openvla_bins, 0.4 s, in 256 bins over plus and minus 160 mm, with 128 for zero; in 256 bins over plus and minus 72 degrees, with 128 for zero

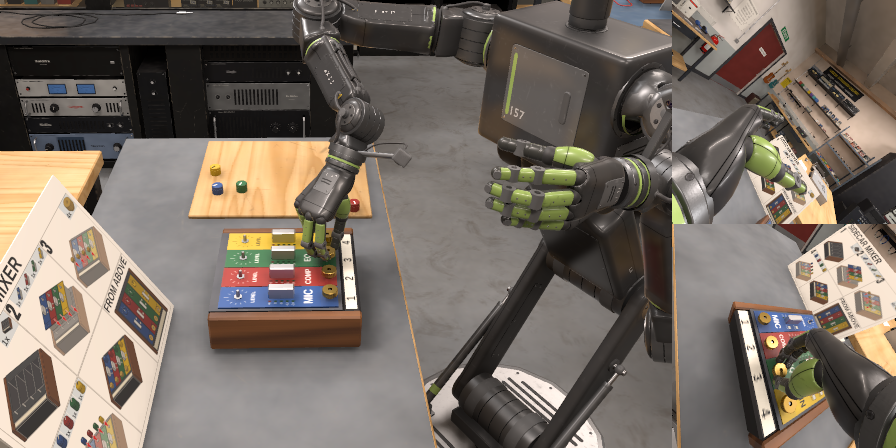R -13 41 1181, 1 83 55, -64 43 -64, 17, tips 15 31 124, 23 63 125, 6 63 125, -10 42 56, -22 41 51. L 188 -70 767, -95 -25 18, 28 -41 87, 96, tips 15 12 123, 21 -106 124, 4 -106 125, -13 -107 122, -28 -104 102. Base. Camera 782, 2 -83 -55

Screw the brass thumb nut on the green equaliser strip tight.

127 128 127 127 193 173 5 128 128 128 128 128 128 128 128 128 128 128 128 128 128 128 128 128 128 128 128 128 255 128 128 128 128 128 128 128 128 128 128 128 128 128 128 128 128 128 128
